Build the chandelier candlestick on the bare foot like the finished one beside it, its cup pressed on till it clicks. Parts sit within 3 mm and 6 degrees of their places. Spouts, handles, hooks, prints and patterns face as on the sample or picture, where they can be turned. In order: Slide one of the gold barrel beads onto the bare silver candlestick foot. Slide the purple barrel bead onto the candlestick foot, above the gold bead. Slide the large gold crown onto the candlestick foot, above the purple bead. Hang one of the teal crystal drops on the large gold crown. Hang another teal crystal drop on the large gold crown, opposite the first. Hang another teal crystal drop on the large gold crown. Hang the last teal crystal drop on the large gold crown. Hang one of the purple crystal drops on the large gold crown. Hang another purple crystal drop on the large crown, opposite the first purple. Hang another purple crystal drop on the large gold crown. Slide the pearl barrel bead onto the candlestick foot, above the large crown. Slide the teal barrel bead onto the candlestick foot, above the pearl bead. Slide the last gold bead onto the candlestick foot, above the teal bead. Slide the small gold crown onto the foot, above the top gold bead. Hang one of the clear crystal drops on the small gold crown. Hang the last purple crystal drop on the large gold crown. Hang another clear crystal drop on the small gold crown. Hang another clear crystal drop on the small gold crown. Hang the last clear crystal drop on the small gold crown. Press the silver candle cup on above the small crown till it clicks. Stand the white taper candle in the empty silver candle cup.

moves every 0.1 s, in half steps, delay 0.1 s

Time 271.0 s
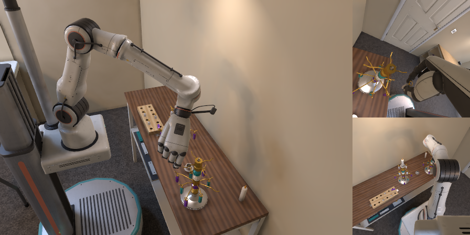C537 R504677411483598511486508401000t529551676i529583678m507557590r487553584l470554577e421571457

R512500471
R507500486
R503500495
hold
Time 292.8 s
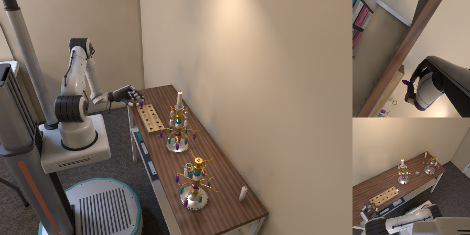C537 R449718576585504447553492584000t525552654i526581656m509564591r485559582l469558574e381617544

R500506500506502517500
R500504500505500513500
R500502498
hold
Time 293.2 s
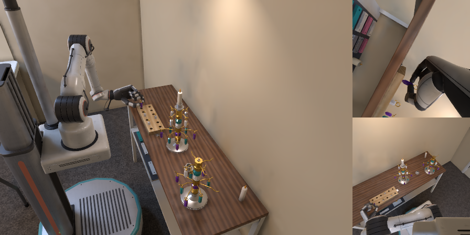C537 R449719576584514447554495584000t525552654i526581656m509564591r485559582l469558574e382612542

hold
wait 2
R500502498
R500506500
R500510500
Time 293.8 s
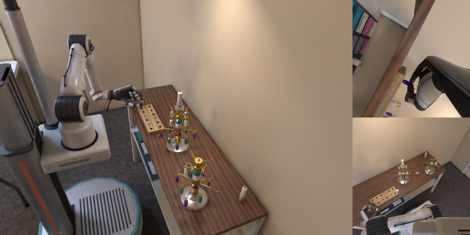C537 R449720576584515447554495584000t525552654i526581656m509564591r485559582l469558574e381612541

R500512498
R500514498
R502514498
R502512498
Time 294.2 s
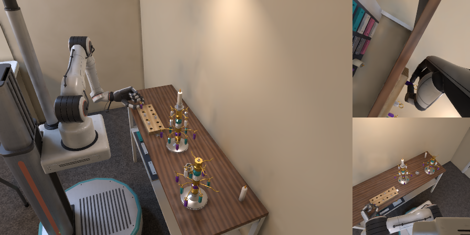C537 R449723576584515447554495584000t525552654i526581656m509564591r485559582l469558574e381614543

R500508498
hold
hold
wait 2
Rt500501500i500498499
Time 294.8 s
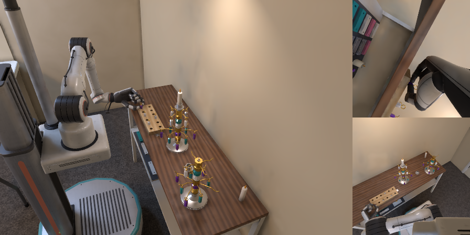C537 R449725576584515447554495584000t525552654i526581656m509564591r485559582l469558574e381616544

Rt500499500i500499500
Ri500501500
Rt500498500i500502500
Rt500498500i500503500
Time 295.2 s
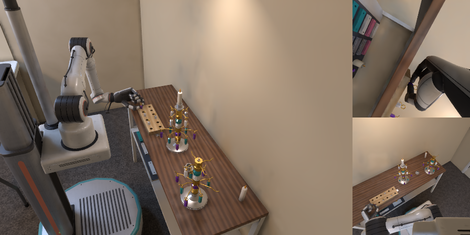C537 R449725576584515447554495584000t525551655i526581656m509564591r485559582l469558574e381616544

Rt500494500i499506500m500499504r500499503l500499502
Rt500490500i499511500m500499508r500500505l500498505
Ri499509500m500500509r500499505
Ri499506500m500500508
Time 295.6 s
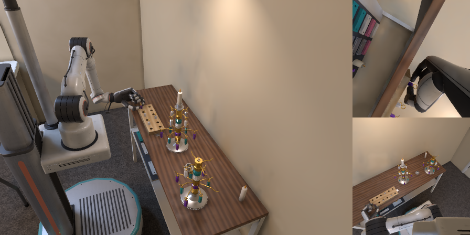C537 R449725576584515447554495584009t525545654i525587656m509563595r486559584l469557576e381616544

Rm500499506r500500503l501500502
Rm500499504r500500503l501500502
Rl501500502
Rm500500501r500500503l500500502
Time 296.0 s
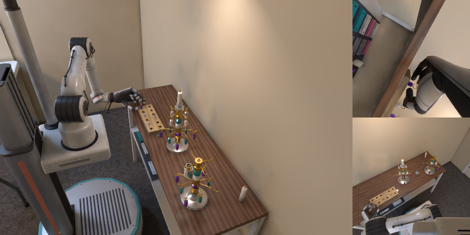C537 R449725576584515447554495584017t525540654i524593656m509562604r486558589l469556580e381616544

Rr500500503l500500502
Rl500500502
Rr500499502l501500502
hold
